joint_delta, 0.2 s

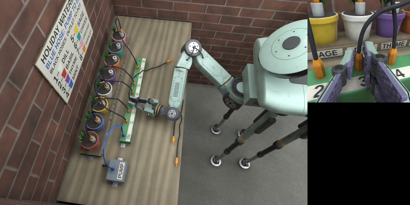R joints 38 114 -99 129 -153 98 113, 796 92 69, 95 -27 -16, -27 -96 1, 14. Torso joints 491. Base. Camera 601 621 1131, 6 -45 -89, -99 -13 0

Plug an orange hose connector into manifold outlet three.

R500500499500497501501513 B500500500
